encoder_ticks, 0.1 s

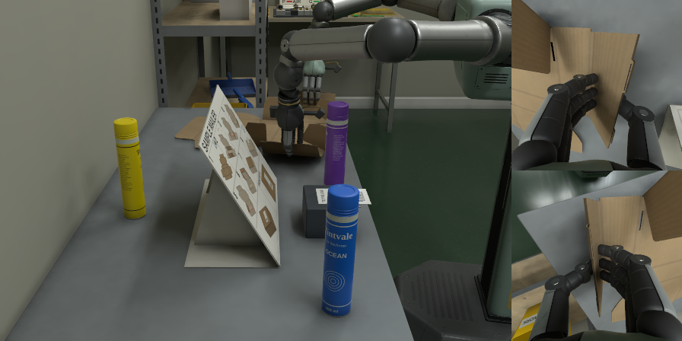R joints 101 48 -111 91 -66 19 47, 575 -246 52, 0 28 -96, 3 96 28, 0, tips 0 -6 141, 23 9 145, 0 9 145, -23 10 145. L joints 100 45 -108 88 -67 19 45, 582 226 54, -1 -29 -96, 2 96 -29, 7, tips 0 19 145, 23 -7 147, 0 -6 147, -23 -6 147. Torso joints 653. Base. Camera 378 1672 624, 19 -89 -40, -98 -21 -1
3202,2589,790,3081,1300,2265,2581,0,0,-6,141,23,9,145,0,9,145,-23,10,145,3181,2557,822,3054,1283,2266,2558,7,0,19,145,23,-7,147,0,-6,147,-23,-6,147,653,0,0,2048

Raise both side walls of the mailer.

3228,2525,787,3089,1242,2228,2638,0,0,14,129,23,-4,139,0,-6,138,-23,-3,139,3207,2497,817,3062,1229,2230,2613,0,0,-5,134,23,3,141,0,4,141,-23,4,141,653,0,0,2048
